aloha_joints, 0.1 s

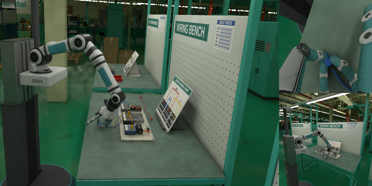R joints 17 63 82 5 68 5, 502 -112 834, -51 23 -83, 75 -34 -56, 11, tips 0 -10 138, 101 -33 139, 12 9 141, -12 9 141, -102 -33 138. Torso joints 763. Base. Camera 895 -1758 1531, -8 96 -27, 99 10 6
[0.291, 1.102, 1.439, 0.081, 1.191, 0.083, 0.07, 0.000, -0.010, 0.138, 0.101, -0.033, 0.139, 0.012, 0.009, 0.141, -0.012, 0.009, 0.141, -0.102, -0.033, 0.138, 0.763, 0.000, 0.000, 0.000]

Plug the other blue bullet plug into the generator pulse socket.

[0.291, 1.111, 1.424, 0.081, 1.196, 0.084, 0.00, 0.000, -0.007, 0.138, 0.097, -0.032, 0.141, 0.004, 0.007, 0.139, -0.004, 0.007, 0.139, -0.095, -0.031, 0.142, 0.763, 0.000, 0.000, 0.000]
